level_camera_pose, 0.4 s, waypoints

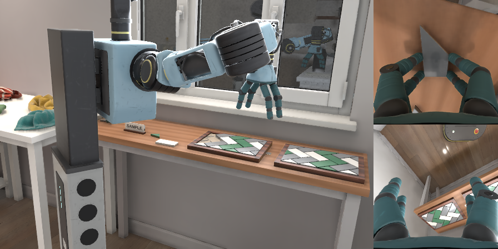R 219 231 970, 0 100 0, -53 0 85, 112, tips 19 -66 131, 19 66 131, -19 66 131, -19 -66 131. L -377 490 1726, 0 100 0, 26 0 97, 39, tips 19 28 131, 19 -28 131, -19 -28 131, -19 28 131. Base. Camera 506, 1 28 96, 100 -3 0
R555558492500600500447500585112t500500500i500500500m500500500r500500500 L406622682500600500526500597039t500500500i500500500m500500500r500500500 B500500500

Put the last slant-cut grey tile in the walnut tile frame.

L407620681500600500525500597025t500493498i500513497m500513497r500487497
